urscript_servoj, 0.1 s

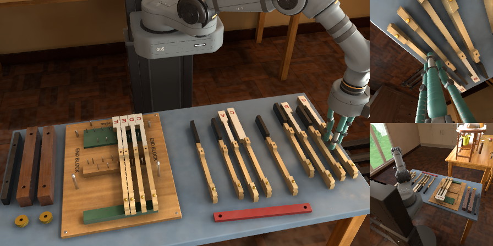R joints -37 -10 62 67 -16 61 30, 509 440 26, -1 0 -100, 1 -100 0, 26. Torso joints 717. Base. Camera 1219 -150 840, -72 14 -67, 19 98 0
servoj([-0.6482, -0.1677, 1.0788, 1.1637, -0.2801, 1.0562, 0.5150])
rq_move(203)
set_torso([0.717])
set_base([0.000, 0.000, 0.0000])

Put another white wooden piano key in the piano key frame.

servoj([-0.6484, -0.1675, 1.0798, 1.1621, -0.2806, 1.0575, 0.5146])
rq_move(231)
